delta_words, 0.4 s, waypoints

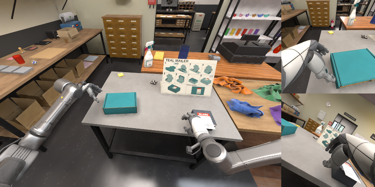R 255 555 348, -9 82 56, 5 -56 83, 35, tips 14 25 134, 25 76 135, 6 77 135, -11 77 132. L -294 535 563, 53 84 4, 19 -7 -98, 92, tips 10 3 134, 24 -105 136, 6 -105 135, -11 -106 132. Base. Head 3 42. Camera 664, 0 68 74, 100 0 0

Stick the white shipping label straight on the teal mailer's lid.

R right 111 down 21 near 36 tipaway 5 cw 1 tipleft 2 open 1t500499500i500500500m500500500r500500500 L right 0 open 1t500501501i500499500m500500500r500500500 B500500500
